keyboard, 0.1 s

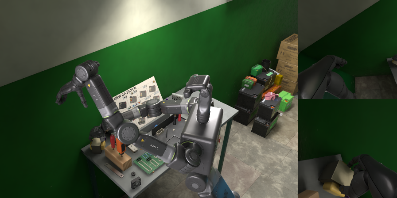R -353 1294 1358, 3 97 26, -99 -1 15, 33, tips 14 16 124, 18 84 125, 6 45 63, -10 43 56, -22 41 51. L -344 733 1018, 0 100 0, 94 0 -35, 96, tips 15 12 123, 21 -106 124, 4 -106 125, -13 -107 122, -28 -104 102. Base. Camera 1375, 0 57 82, 100 1 0

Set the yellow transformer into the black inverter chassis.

R> s1 e3 x15
